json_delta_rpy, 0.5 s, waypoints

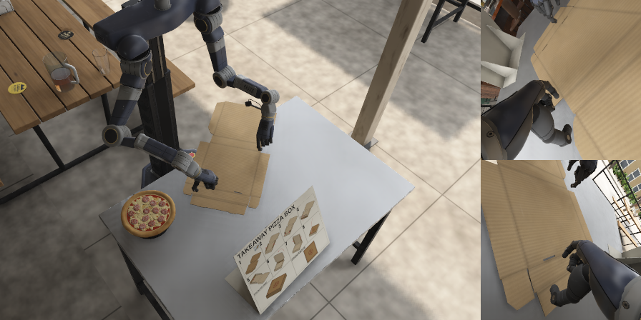R 476 -257 883, 7 -18 -98, 43 89 -14, 42, tips 15 9 116, 16 89 117, 6 43 75, -10 40 66, -22 39 60. L 507 127 883, 8 17 -98, -35 93 13, 41, tips 15 -9 116, 15 -88 117, 6 -44 74, -10 -40 66, -21 -39 60. Base. Camera 1205 -977 2389, -37 49 -79, 77 64 4

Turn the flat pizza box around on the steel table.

{"right": {"position": {"x": 86.3, "y": 14.9, "z": 7.1}, "rotation": {"roll": -0.1, "pitch": 0.1, "yaw": -5.6}, "grip": 0.42, "thumb": {"thumb_x": -0.5, "thumb_y": 0.5, "thumb_z": 0.1}, "index": {"index_x": -1.1, "index_y": -4.1, "index_z": 0.0}, "middle": {"middle_x": 0.0, "middle_y": 0.0, "middle_z": 0.1}, "ring": {"ring_x": 0.0, "ring_y": 0.0, "ring_z": 0.1}, "little": {"little_x": 0.1, "little_y": 0.0, "little_z": 0.1}}, "left": {"position": {"x": -113.7, "y": -57.6, "z": 7.5}, "rotation": {"roll": 0.1, "pitch": 0.0, "yaw": 0.5}, "grip": 0.42, "thumb": {"thumb_x": 0.0, "thumb_y": 0.1, "thumb_z": 0.0}, "index": {"index_x": 0.0, "index_y": 3.5, "index_z": -0.3}, "middle": {"middle_x": 0.0, "middle_y": 0.0, "middle_z": 0.1}, "ring": {"ring_x": -0.1, "ring_y": 0.0, "ring_z": 0.0}, "little": {"little_x": -0.1, "little_y": -0.1, "little_z": 0.0}}, "base": {"forward": 0.1, "left": 0.1, "turn_left": 0.0}}
